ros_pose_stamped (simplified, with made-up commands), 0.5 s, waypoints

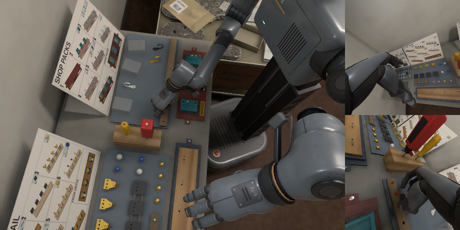R 464 -49 39, -1 -1 -100, 95 32 -1, 5, tips 17 31 107, 25 62 109, 6 43 75, -13 40 67. L 501 348 557, 0 0 -100, -100 0 0, 96, tips 17 13 122, 29 -106 123, 6 -107 125, -18 -107 121. Base. Camera 628 347 1097, -17 -32 -93, -94 34 6
right_pose: {position: {x: 0.4637, y: -0.0495, z: 0.0392}, orientation: {x: -0.583, y: -0.812, z: 0.004, w: 0.001}}
right_gripper: {position: 0.0054}
right_thumb: {thumb_x: 0.0170, thumb_y: 0.0307, thumb_z: 0.1074}
right_index: {index_x: 0.0253, index_y: 0.0619, index_z: 0.1093}
right_middle: {middle_x: 0.0056, middle_y: 0.0433, middle_z: 0.0746}
right_ring: {ring_x: -0.0131, ring_y: 0.0402, ring_z: 0.0666}
left_pose: {position: {x: 0.5007, y: 0.3480, z: 0.5571}, orientation: {x: 0.707, y: -0.707, z: 0.000, w: 0.000}}
left_gripper: {position: 0.0960}
left_thumb: {thumb_x: 0.0169, thumb_y: 0.0126, thumb_z: 0.1220}
left_index: {index_x: 0.0291, index_y: -0.1060, index_z: 0.1235}
left_middle: {middle_x: 0.0056, middle_y: -0.1069, middle_z: 0.1246}
left_ring: {ring_x: -0.0180, ring_y: -0.1070, ring_z: 0.1210}
base: {forward: 0.0000, left: 0.0000, turn_left: 0.000}

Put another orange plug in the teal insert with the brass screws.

right_pose: {position: {x: 0.4632, y: -0.0467, z: 0.0156}, orientation: {x: -0.583, y: -0.812, z: 0.002, w: 0.000}}
right_gripper: {position: 0.0050}
right_thumb: {thumb_x: 0.0170, thumb_y: 0.0311, thumb_z: 0.1075}
right_index: {index_x: 0.0252, index_y: 0.0620, index_z: 0.1093}
right_middle: {middle_x: 0.0056, middle_y: 0.0434, middle_z: 0.0741}
right_ring: {ring_x: -0.0133, ring_y: 0.0402, ring_z: 0.0661}
left_pose: {position: {x: 0.5004, y: 0.3476, z: 0.5574}, orientation: {x: 0.707, y: -0.707, z: 0.000, w: 0.000}}
base: {forward: 0.0000, left: -0.0001, turn_left: 0.000}
